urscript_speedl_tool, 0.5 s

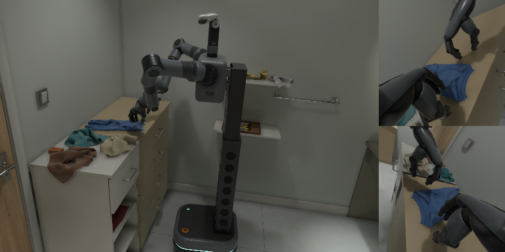R -277 707 1922, -1 100 -2, -83 -2 -56, 37, tips 17 20 124, 26 74 125, 6 74 125, -15 73 121. L -287 706 1756, -2 100 1, 81 2 -59, 37, tips 17 -21 123, 26 -74 124, 6 -74 124, -15 -73 121. Base. Camera 1735, 2 38 92, 100 -5 0

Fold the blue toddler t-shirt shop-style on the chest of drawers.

speedl(in_tool([0.006, 0.040, 0.085, -0.05, -0.01, 0.01]), a=5) # right
rq_move(156) # right
set_thumb([0.000, 0.000, 0.000]) # right
set_index([0.000, 0.000, 0.000]) # right
set_middle([0.000, 0.000, 0.000]) # right
set_ring([0.000, 0.000, 0.000]) # right
speedl(in_tool([0.033, -0.036, 0.086, 0.05, 0.00, -0.13]), a=5) # left
rq_move(157) # left
set_thumb([0.000, 0.000, 0.000]) # left
set_index([0.000, 0.000, 0.000]) # left
set_middle([0.000, 0.000, 0.000]) # left
set_ring([0.000, 0.000, 0.000]) # left
set_base([0.000, 0.000, 0.000])
